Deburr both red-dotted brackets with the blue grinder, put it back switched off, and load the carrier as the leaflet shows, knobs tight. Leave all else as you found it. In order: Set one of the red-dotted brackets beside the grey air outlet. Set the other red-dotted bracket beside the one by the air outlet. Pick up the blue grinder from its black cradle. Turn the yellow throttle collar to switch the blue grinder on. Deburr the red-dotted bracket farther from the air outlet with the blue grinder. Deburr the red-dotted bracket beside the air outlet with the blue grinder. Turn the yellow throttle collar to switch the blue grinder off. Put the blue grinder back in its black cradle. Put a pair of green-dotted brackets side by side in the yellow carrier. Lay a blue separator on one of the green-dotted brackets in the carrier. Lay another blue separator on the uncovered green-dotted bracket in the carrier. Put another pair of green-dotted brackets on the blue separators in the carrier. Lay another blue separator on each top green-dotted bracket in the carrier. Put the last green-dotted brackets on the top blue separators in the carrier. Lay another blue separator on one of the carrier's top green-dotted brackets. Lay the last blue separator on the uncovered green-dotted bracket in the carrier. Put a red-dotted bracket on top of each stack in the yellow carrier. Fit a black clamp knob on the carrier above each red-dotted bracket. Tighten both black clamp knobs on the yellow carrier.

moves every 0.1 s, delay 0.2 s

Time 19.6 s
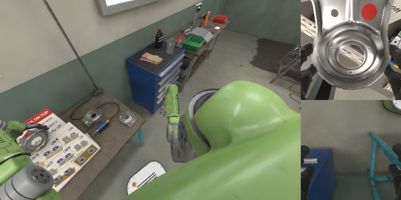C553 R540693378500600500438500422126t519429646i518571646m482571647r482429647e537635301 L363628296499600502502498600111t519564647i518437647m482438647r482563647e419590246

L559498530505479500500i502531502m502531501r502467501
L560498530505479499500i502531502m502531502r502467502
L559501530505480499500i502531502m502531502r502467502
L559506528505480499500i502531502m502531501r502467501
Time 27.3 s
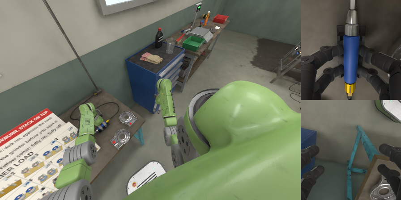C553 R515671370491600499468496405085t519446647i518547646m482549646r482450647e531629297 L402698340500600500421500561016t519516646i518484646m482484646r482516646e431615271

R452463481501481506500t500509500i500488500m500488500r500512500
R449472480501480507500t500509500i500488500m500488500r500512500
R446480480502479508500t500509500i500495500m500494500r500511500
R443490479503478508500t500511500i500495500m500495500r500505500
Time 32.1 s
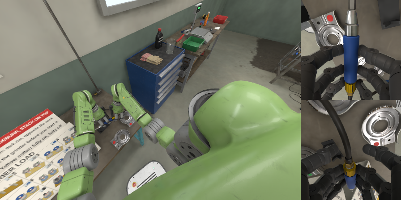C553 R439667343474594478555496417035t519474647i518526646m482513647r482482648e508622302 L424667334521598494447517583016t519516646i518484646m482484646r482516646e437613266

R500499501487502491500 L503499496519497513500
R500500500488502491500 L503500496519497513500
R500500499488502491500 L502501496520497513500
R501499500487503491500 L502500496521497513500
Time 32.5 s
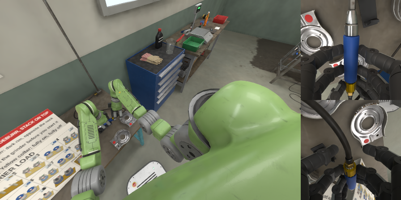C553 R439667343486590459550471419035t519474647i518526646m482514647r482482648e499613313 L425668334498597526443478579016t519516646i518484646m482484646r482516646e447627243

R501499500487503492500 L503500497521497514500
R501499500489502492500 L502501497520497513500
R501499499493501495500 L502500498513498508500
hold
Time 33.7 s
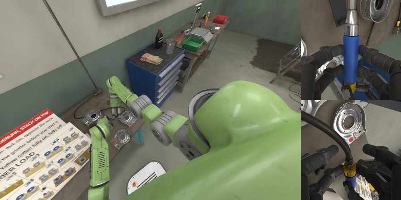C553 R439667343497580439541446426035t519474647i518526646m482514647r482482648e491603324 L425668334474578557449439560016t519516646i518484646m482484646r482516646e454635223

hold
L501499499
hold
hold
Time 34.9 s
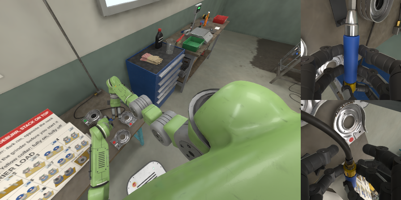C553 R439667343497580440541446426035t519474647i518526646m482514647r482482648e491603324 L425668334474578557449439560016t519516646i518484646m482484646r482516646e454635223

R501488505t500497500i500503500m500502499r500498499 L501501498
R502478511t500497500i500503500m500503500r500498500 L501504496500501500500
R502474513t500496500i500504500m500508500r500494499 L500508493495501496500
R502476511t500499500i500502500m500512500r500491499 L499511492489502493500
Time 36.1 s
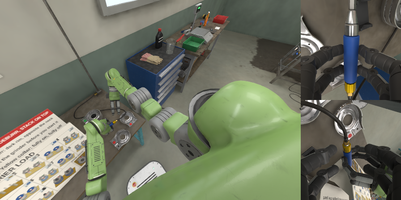C553 R440656349497580439540446427040t519472647i518528647m482528647r482471647e490594328 L425675329487590542444458572016t519516646i518484646m482484646r482516646e452634229

hold
L500499499
hold
hold
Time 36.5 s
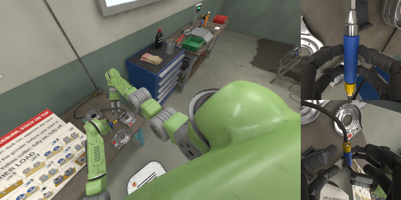C553 R439656349497580439540446427040t519472647i518528647m482528647r482472647e490594328 L425675329487590542444458572016t519516646i518484646m482484646r482516646e452634229

hold
hold
hold
Rt500499500i500501500m500501500r500498500 L497498500499492496500
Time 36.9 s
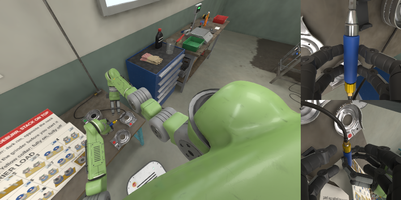C553 R439656349497580439540446427040t519472647i518528647m482528647r482472647e490594328 L425675329487590542444458572016t519516646i518484646m482484646r482516646e452634229

R501499498501501500500t500493500i500507500m500507500r500493500 L492498500498482491500
R502499497505506500500t500488500i500512500m500512500r500487500 L488497501497473487500
R503499493508513499500t500484500i500516500m500516500r500484500 L486497501496468485500
R505498488508521493500t500483500i500517500m500518500r500482500 L486496501496465485500
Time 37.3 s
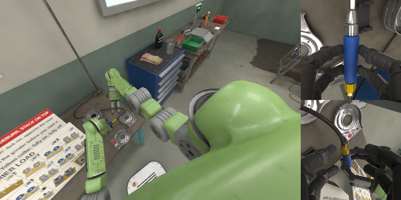C553 R439656349496580440539446425048t519468647i518532647m482532647r482468647e492596326 L423675329488592538430465562016t519516646i518484646m482484646r482516646e450633233

R505498484506528486500t500483500i500518500m500518500r500482500 L486496500496464486500
R505499483505532481500t500483500i500518500m500518500r500482500 L485496501495464487500
R504499483503533478500t500484499i500518499m500518499r500482499 L484496501495464488500
R503499484503534478500t500485500i500518499m500518499r500482499 L484497502494463489500
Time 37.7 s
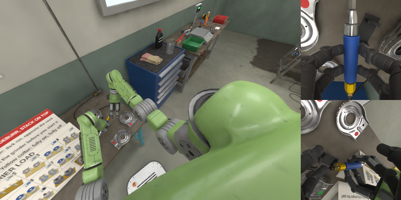C553 R441656345490588453505453412091t519446647i518553647m482554647r482446647e498607315 L416674330491596527403486519016t519516646i518484646m482484646r482516646e445630243

R503499484504534479500t500491500r500488499 L484497502494463490500
R504500483505535481500t500494500i500506500 L487497501494467492500
R505499483505536483500m500501500 L489496500495472494500
R506499482507537485500 L492497499497479496500
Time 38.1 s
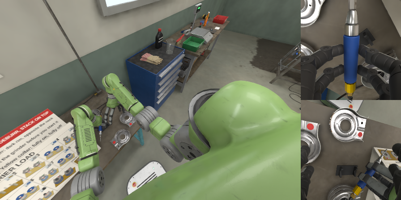C553 R442656339496592462449465421126t519428647i518574646m482574646r482426646e500610307 L410673331496599515405501467016t519516646i518484646m482484646r482516646e441626251

R506499483508537486500 L496497499498487498500
R505504483508537488500 L499498499499494500500i500542474m500543471
R504510483508537490500
R504519484508535492500
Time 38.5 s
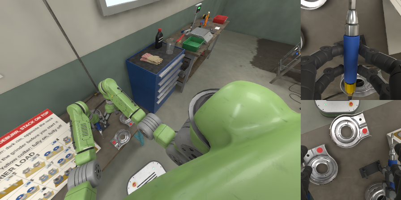C553 R444656332498596474410487458126t519426647i518574646m482574646r482426646e504614299 L407673331498600509418503443016t519516646i518484646m482484646r482516646e438624255

R504526487507531494500
R504530489506527495500
R503532489505523496500 L500499500500499500500
R503535489505523497500 L499499500499496499500
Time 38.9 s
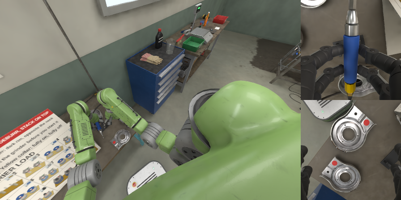C553 R446665327499599485400500504126t519426647i518574646m482574646r482426646e507627293 L407673331497600509418503443016t519516646i518484646m482484646r482516646e438624255

R503536490506523498500 L497498499498492499500
R503538490506524499500 L494498499497484498500
R504539489506523499500 L491498500496476497500
R504538491505520499500 L490501501495474497500
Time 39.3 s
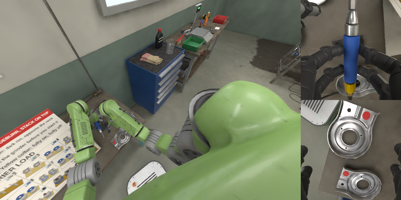C553 R446678324500600492406503533126t519426647i518574647m482574646r482426646e510634289 L406673331498600508421503438016t519516646i518484646m482484646r482516646e438623256

R503534493504515500500 L492504501495478498500
R502520496502509501500 L495503500497487499500
R501507497 L499500499499495500500
hold
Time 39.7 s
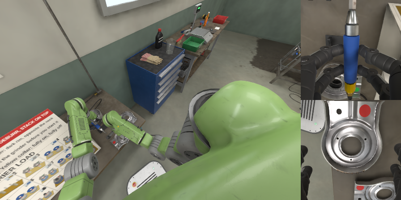C553 R448695320501600499420501560126t519426647i518574647m482574646r482426646e515639284 L402674331500600500448500414016t519516646i518484646m482484646r482516646e434620262

hold
hold
L500499500
R501500501 L500499500
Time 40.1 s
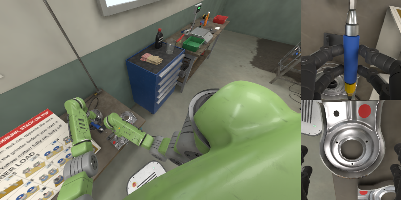C553 R447696320500600500421500561126t519426647i518574647m482574646r482426646e516639284 L402674331500600500450500413016t519516646i518484646m482484646r482516646e434620262

hold
hold
hold
hold
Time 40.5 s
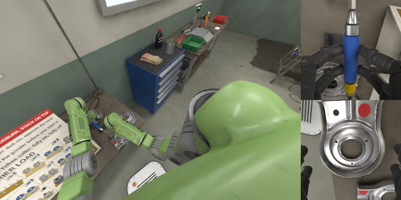C553 R448696320500600500421500561126t519426647i518574647m482574646r482426646e516639284 L402674331500600499450500414016t519516646i518484646m482484646r482516646e434620262

hold
hold
hold
hold
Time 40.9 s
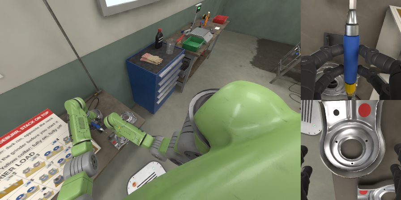C553 R448696320500600500421500561126t519426647i518574647m482574646r482426646e516639284 L401674331500600500450500414016t519516646i518484646m482484646r482516646e434620262

hold
hold
R499507499t500502500i500498500m500497500r500503500
R498514498t500505500i500495500m500494500r500506500
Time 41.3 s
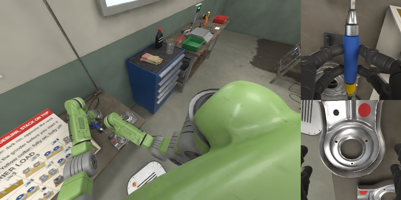C553 R448696320500600500421500561126t519426647i518574647m482574646r482426646e516639284 L401674331500600500450500414016t519516646i518484646m482484646r482516646e434620262

R498515498i500495500
R500512499501500500500t500504500i500495500m500495500r500505500
R501508499t500503500i500495500m500495500r500505500
R501504499t500503500i500496500m500495500r500505500
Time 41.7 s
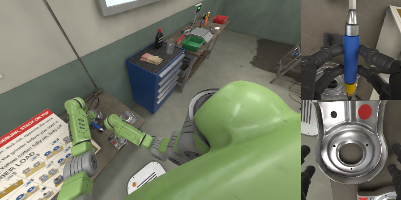C553 R447701320500600500421500561122t519431647i518569647m482568647r482432646e515640284 L401674331500600500450500414016t519516646i518484646m482484646r482516646e434620262

Rt500503500i500496500m500495500r500505500
Rt500503500i500496500m500500501r500500501
Rt500499500i500498500m500497501r500503501
R501500500t500507502i500487503m500485503r500515503
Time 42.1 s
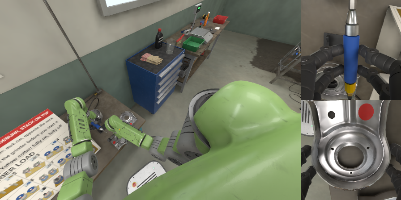C553 R447703320500600500421500561114t519435647i518565647m482564646r482435646e515640284 L401674331500600500450500414016t519516646i518484646m482484646r482516646e434620262

Rt500515503i500476503m500473502r500527502
Rt500521502i500468502m500467501r500534501
Rr500534501
hold
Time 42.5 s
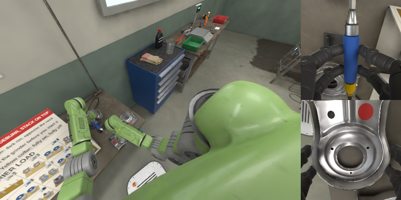C553 R447703320500600500421500561110t519436647i518562647m482562647r482436647e515640284 L402674331500600500450500414016t519516646i518484646m482484646r482516646e434620262

R501500499t499519502
hold
hold
hold
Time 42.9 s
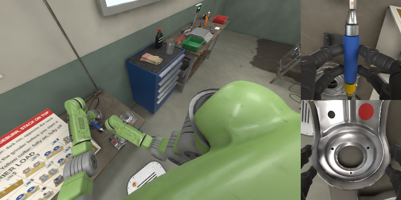C553 R447703320500600500421500561110t519437647i518562647m482562647r482437647e515640284 L401674332500600500450500414016t519516646i518484646m482484646r482516646e434620262

hold
hold
hold
hold
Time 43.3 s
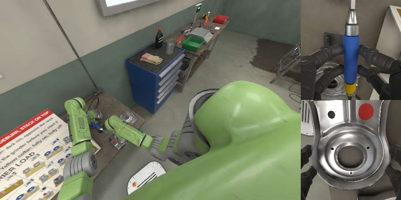C553 R447703320500600500421500561110t519437647i518562647m482562647r482437647e515640284 L401674331500600500450500414016t519516646i518484646m482484646r482516646e434620262

hold
hold
hold
R501488498500495500500
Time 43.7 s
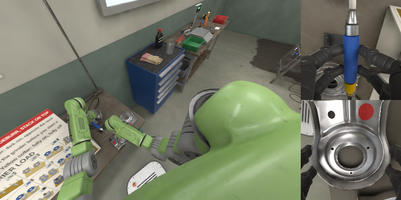C553 R447703320500600500421500561110t519437647i518562647m482562647r482437647e515640284 L402674331500600500450500414016t519516646i518484646m482484646r482516646e434620262

R500476497501489501500
R498474496502479503500
R498480494503470504500
R498487493504465503500
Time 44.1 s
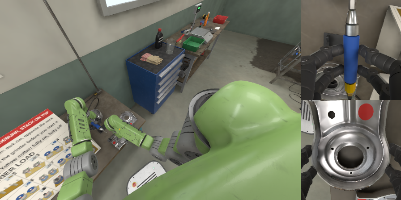C553 R447698319499600501414499552110t519437647i518562647m482562647r482437647e517640282 L402674331500600499450500414016t519516646i518484646m482484646r482516646e434620262

R497491493505463503500
R497493493505462503500
R498494492505462502500
R498493492506462502500
